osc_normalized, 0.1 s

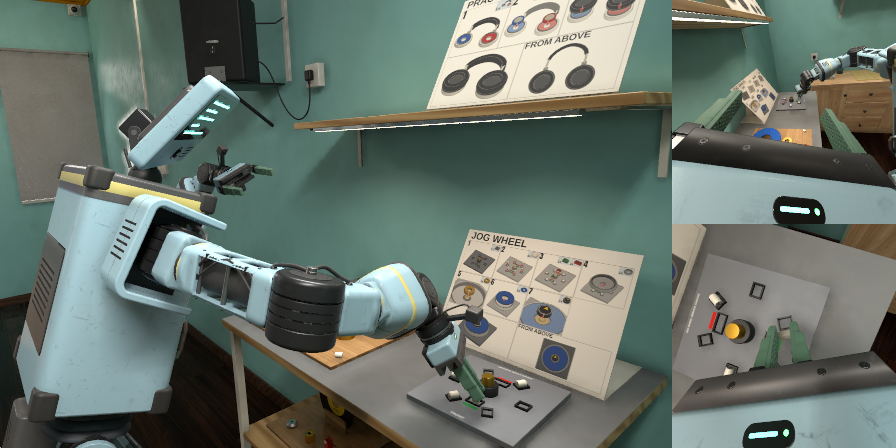R 451 -603 61, 30 -46 -84, -84 -54 0, 17. L 409 103 418, 19 -98 -7, -92 -15 -36, 110. Base. Camera -220 -1069 538, 60 78 -19, 78 -62 -5

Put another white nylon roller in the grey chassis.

[0.009, -0.023, -0.019, 0.000, 0.000, 0.000, 1.00, 0.000, 0.000, 0.000, 0.000, 0.000, 0.000, -1.00, 0.000, 0.000, 0.000]
